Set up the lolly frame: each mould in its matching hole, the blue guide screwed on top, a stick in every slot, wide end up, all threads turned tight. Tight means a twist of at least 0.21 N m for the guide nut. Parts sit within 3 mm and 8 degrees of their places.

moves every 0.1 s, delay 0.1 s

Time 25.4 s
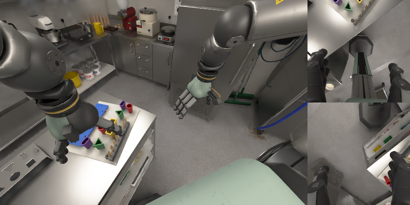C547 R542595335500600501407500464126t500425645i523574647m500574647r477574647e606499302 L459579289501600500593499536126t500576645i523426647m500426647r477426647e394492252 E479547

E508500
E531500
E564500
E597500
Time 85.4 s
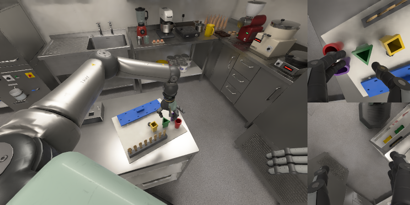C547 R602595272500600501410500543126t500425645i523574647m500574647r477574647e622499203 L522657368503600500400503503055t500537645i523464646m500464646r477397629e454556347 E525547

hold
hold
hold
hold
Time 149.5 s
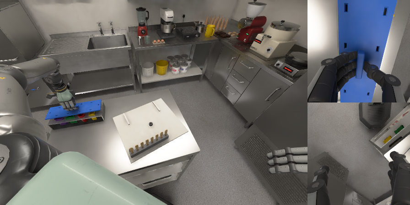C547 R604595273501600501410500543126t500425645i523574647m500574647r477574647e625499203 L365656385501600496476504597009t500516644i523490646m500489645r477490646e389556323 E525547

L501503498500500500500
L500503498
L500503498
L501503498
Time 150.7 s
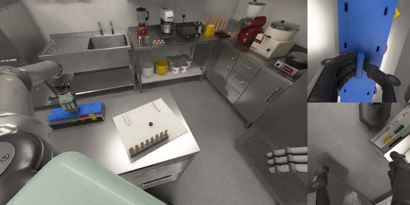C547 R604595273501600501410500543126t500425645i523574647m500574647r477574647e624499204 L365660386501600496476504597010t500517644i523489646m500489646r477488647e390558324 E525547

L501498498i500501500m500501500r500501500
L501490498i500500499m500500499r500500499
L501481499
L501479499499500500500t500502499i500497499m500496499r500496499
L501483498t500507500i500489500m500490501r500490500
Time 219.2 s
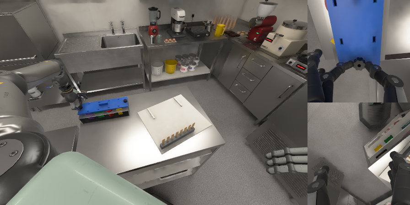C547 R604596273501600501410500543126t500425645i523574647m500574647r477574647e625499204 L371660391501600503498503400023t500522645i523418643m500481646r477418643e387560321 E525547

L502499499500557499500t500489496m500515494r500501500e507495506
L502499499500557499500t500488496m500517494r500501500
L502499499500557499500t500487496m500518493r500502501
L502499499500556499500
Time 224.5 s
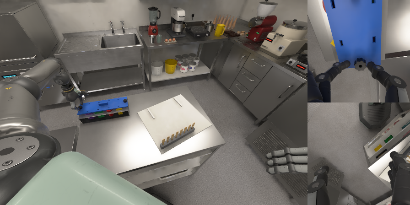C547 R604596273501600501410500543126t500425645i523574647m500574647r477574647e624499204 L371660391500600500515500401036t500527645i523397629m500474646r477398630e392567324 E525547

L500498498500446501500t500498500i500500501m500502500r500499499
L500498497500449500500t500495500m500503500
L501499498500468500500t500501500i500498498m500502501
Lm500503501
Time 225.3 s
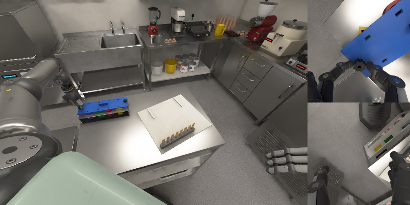C547 R604596273501600501410500543126t500425645i523574647m500574647r477574647e625499204 L371660391500600500587500450026t500525645i523398629m500481647r477399631e392568324 E525547

Lt500488497i500503503m500517493r500503502
Lt500487496i500506505m500519492r500506505
L501499498500507500500t500491497i500506505m500515494r500506505
L501498498500521500500t500490497i500506505m500517494r500505503
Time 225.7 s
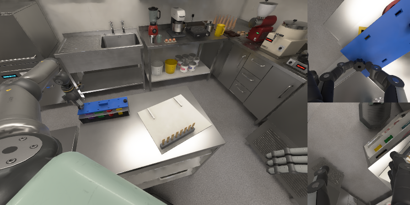C547 R604596273501600501410500543126t500425645i523574647m500574647r477574647e625499204 L371660390500600500586500450022t500522644i523400631m500483646r477405635e392568324 E525547

L501498498501536500500i500506505r500504503
L502498498501548500500t500489497i500507505m500518493
L502499498500555500500t500487496i500507504m500520492r500505503
L501499498499557499500t500486495i500507504m500522490r500502501
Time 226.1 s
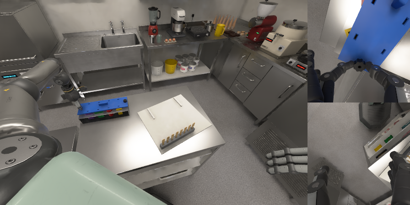C547 R604596273501600501410500543126t500425645i523574647m500574647r477574647e624499204 L372660391499600500552501414021t500523644i523407637m500483646r477409639e390567323 E525547

L501499498500557499500i500507504
L501499498500558499500i500507504r500502501
L501499498500558500500i500507504m500521491r500504502e500493501
L501499498500558500500i500507503
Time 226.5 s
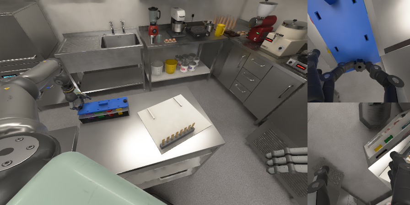C547 R604596273501600501410500543126t500425645i523574647m500574647r477574647e624499204 L372660390500600500458500409021t500523644i523417642m500484646r477413641e390565323 E525547

L500499498500557499500r500504502
L500499499500558499500r500504502
L500499499500558499500
L501499499501558499500
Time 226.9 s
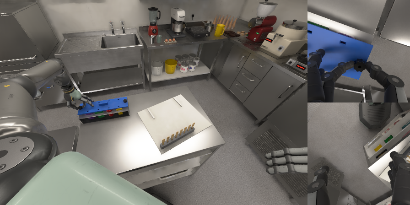C547 R604596273501600501410500543126t500425645i523574647m500574647r477574647e624499204 L372661390500600499407500464021t500523644i523423645m500484646r477417643e390564324 E525547

L501499499501557499500r500503501
L501499500500558499500
L501499500500558500500
L502499500501558500500
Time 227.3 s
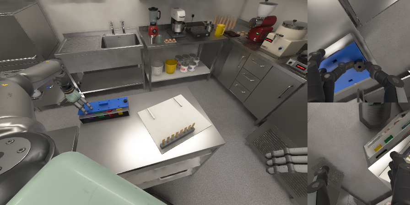C547 R604596273501600501410500543126t500425645i523574647m500574647r477574647e625499204 L372661390500600499412500548021t500522644i523423645m500484646r477421645e390562323 E525547

L502499500500558499500
L502499500500558499500
L502499500500558499500e503494503
L503499500500558499500
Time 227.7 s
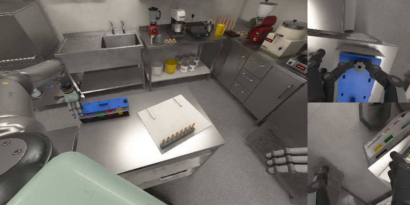C547 R604596273501600501410500543126t500425645i523574647m500574647r477574647e625499204 L371661390499600500480500598021t500522644i523423645m500484646r477421645e389561323 E525547

L503499499500557499500
L503499499500557499500
L503500499500558499500
L503500499500558499500
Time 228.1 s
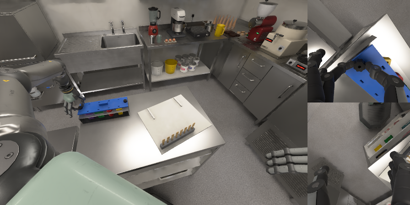C547 R604596273501600501410500543126t500425645i523574647m500574647r477574647e625499204 L371660390500600500570500571021t500522644i523423645m500484646r477421645e390558324 E525547

L503499498500545500500
L503500497500521500500
L503500497500506500500
hold
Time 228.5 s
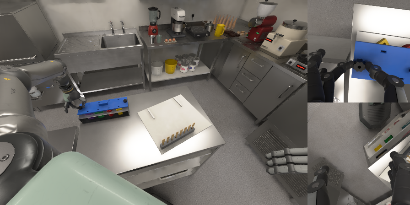C547 R604596273501600501410500543126t500425645i523574647m500574647r477574647e625499204 L371661391500600501596500527021t500522644i523423645m500483646r477421645e390558324 E525547

hold
L501498498500500500500
hold
hold
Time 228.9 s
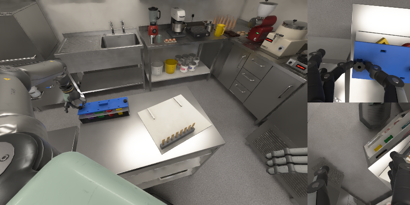C547 R604596273501600501410500543126t500425645i523574647m500574647r477574647e625499204 L371660391500600501597500526021t500522644i523423645m500483646r477421645e390557324 E525547

hold
L501498498
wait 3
L501499497500499500500t500490497m500515494r500501500
L502500496500497500500t500497499m500505498r500501500
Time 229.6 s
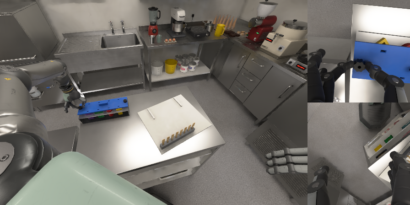C547 R604596273501600501410500543126t500425645i523574647m500574647r477574647e625499204 L371660391500600500596500526021t500522644i523423645m500483646r477421645e390557324 E525547

L502500496500494500500t500501500m500499500r500499500
L502500496499492500500r500499500
L502500496499488500500t500502500
L502499497500482500500m500501500
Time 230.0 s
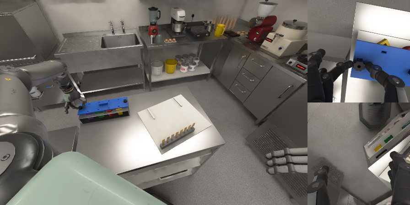C547 R604596273501600501410500543126t500425645i523574647m500574647r477574647e625499204 L371661390500600500593500536025t500523644i523423645m500480647r477421645e390558324 E525547

L501499497501468500500t500504500i500498499m500498499r500499499
L501498498501454501500t500506500i500490495m500493499r500490495
L501498498500447501500t500505501i500483491m500492500r500485491
L501498499500446500500t500502500m500495500r500484490
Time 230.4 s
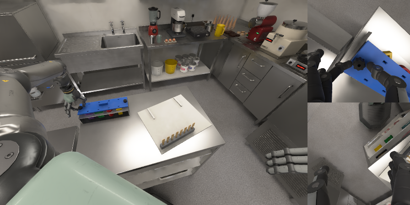C547 R604596273501600501410500543126t500425645i523574647m500574647r477574647e625499204 L371661390500600500552500585035t500528644i523414641m500476646r477413641e389559323 E525547

L501499499500446500500i500485490r500487491
L501499499500446501500t500499500i500490492r500490493
L502499498500446501500r500493495
L501498499500446501500i500496496
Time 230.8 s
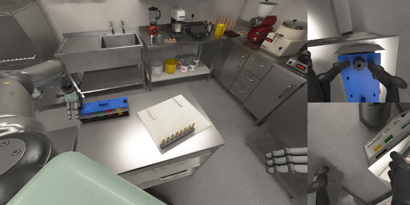C547 R604596273501600501410500543126t500425645i523574647m500574647r477574647e625499204 L372661390500600500484500599037t500528644i523401632m500474646r477400632e390561323 E525547

L501498499500446501500
L501499499500446501500r500499499
L501499499501446501500r500498498
L501498499501446500500
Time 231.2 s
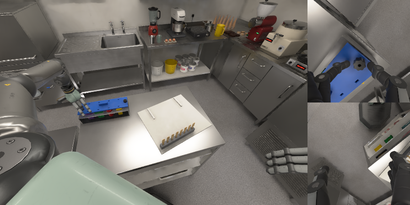C547 R604596273501600501410500543126t500425645i523574647m500574647r477574647e625499204 L372661390500600500412500547036t500528645i523398629m500474646r477399631e390564323 E525547

L500498499500446500500
L501499499500447500500
L501499498500447501500
L500498498500446501500e502500501
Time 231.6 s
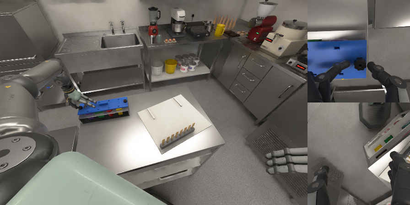C547 R604596273501600501410500543126t500425645i523574647m500574647r477574647e625499204 L372661390500600500403500477036t500528645i523398629m500474646r477399631e391565324 E525547

L500498499500446501500
L500498499501447501500
L500499498501447500500
L499498498500447500500
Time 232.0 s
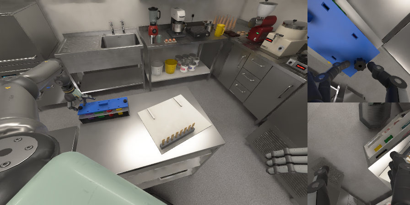C547 R604596273501600501410500543126t500425645i523574647m500574647r477574647e625499204 L371661390500600500449500414036t500528645i523398629m500474646r477399631e391566323 E525547

L500498498500446500500
L501499498500447501500t500499500m500501500r500498498
L500499498500446501500m500502500
L501498498500446500500t500495499i500502502m500508498r500500499
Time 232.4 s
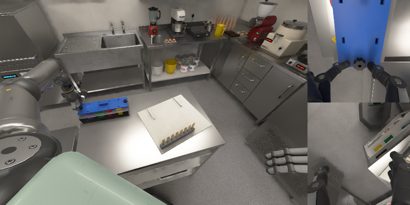C547 R604596273501600501410500543126t500425645i523574647m500574647r477574647e625499204 L371661390500600500538500408035t500527645i523398629m500474646r477400631e392568324 E525547

L500498497501447501500t500498500i500499500m500502500r500498498
L501498497501450501500t500496501m500504501
L500499497500468500500t500497501
L501499498t500496501m500503501
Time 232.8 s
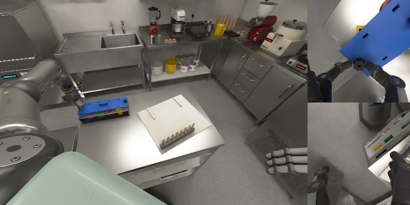C547 R604596273501600501410500543126t500425645i523574647m500574647r477574647e625499204 L371661390500600500586500449029t500524645i523397629m500478646r477401632e391569323 E525547

Lt500501500m500505500
Lt500501500m500506500
Lt500494498i500501501m500509497r500498498
Lt500487496i500504504m500516493r500501501
L501498498500507500500t500483494i500506505m500522490r500504503
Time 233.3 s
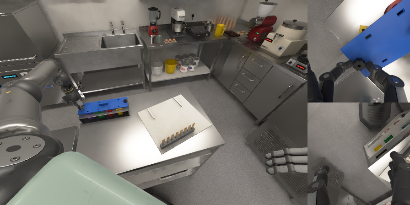C547 R604596273501600501410500543126t500425645i523574647m500574647r477574647e625499204 L371661390500600500588500453025t500524645i523397629m500481647r477401632e392570323 E525547

L501498498500521500500i500507506r500506505
L501498498501536500500t500484494i500506505m500522490r500507505
L501498498501548500500i500506505r500507505
L501498498500556500500i500507505
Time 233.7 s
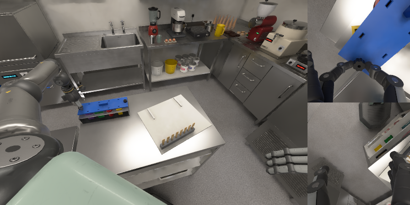C547 R604596273501600501410500543126t500425645i523574647m500574647r477574647e625499204 L371661390500600500570500429022t500522645i523403634m500482646r477406636e391569323 E525547

L501498498500557499500r500505503
L502498499500557499500e502494504
L502498498500557500500i500503502m500522491r500504502
L501498498500558500500i500504502r500504502
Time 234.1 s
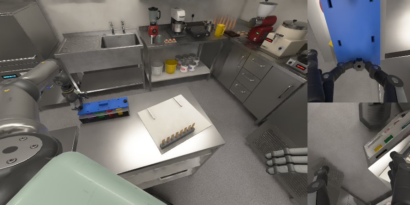C547 R604596273501600501410500543126t500425645i523574647m500574647r477574647e625499204 L371661390500600500492500400022t500522645i523410639m500482646r477413641e391567323 E525547

L501498498500557499500r500504502
L501498498500558499500r500504502
L501498498500558500500i500504502r500504502
L501499498500558500500i500505502r500504502
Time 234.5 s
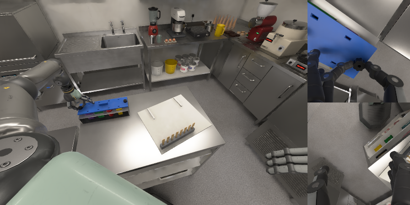C547 R604596273501600501410500543126t500425645i523574647m500574647r477574647e625499204 L371661390500600500419500442022t500522645i523414642m500482646r477417643e390565323 E525547

L501499498500557500500
L502499498500557500500i500504502r500503501
L501499498500558499500i500504502
L501499498500558499500
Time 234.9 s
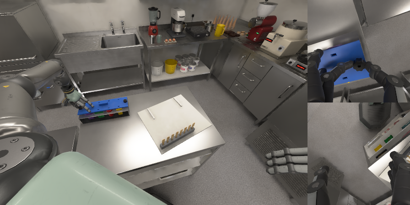C547 R604596273501600501410500543126t500425645i523574647m500574647r477574647e625499204 L372661390500600500407500536022t500522645i523420644m500482646r477421645e390564323 E525547

L501499498500557500500e501494503
L501499498500558500500
L501499498500557499500
L501499498500558499500
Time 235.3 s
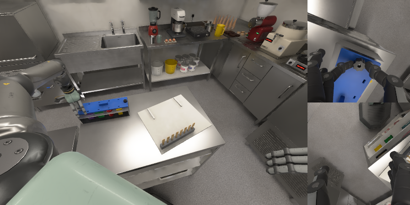C547 R604596273501600501410500543126t500425645i523574647m500574647r477574647e625499204 L371661390500600500457500590021t500522645i523422645m500482646r477422645e390562323 E525547

L501499498500558500500
L501499498500558500500
L501499498500557499500
L501499498500557499500
